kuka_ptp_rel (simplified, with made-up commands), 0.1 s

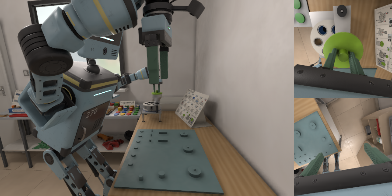R joints 155 34 -104 53 111 -114 20, 569 -349 493, 0 0 -100, 0 -100 0, 110. L joints 115 101 -72 88 -90 105 -106, 316 680 275, 1 0 -100, 100 -5 1, 34. Torso joints 400. Base. Camera 644 -705 517, -29 93 -21, 96 29 -4

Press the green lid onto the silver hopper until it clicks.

L: PTP_REL {A1 0.28, A2 -0.63, A3 1.60, A4 -0.61, A5 -0.39, A6 1.86, A7 -0.06}
